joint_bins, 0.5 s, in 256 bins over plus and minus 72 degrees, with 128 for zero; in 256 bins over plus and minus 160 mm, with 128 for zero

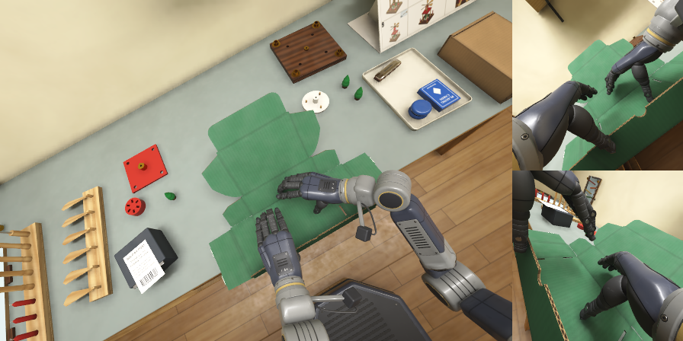R joints 6 33 -14 89 47 -72 -23, 571 -22 838, 16 42 -89, 71 58 40, 96, tips 16 -11 124, 21 106 124, 4 106 125, -13 107 122, -28 104 102. L joints 5 26 -30 119 -3 -81 17, 513 60 891, 43 -10 -90, -88 18 -44, 96, tips 16 15 122, 21 -106 124, 4 -107 126, -13 -107 122, -28 -104 102. Torso joints 440. Base. Camera 446 51 1484, 39 -2 -92, -47 -87 -18

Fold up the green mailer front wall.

128 128 128 128 128 128 128 255 127 127 127 128 128 128 128 128 128 128 128 128 128 128 128 125 152 134 107 151 94 127 226 127 126 128 128 128 128 128 128 128 128 128 128 128 128 128 128 128 128 128
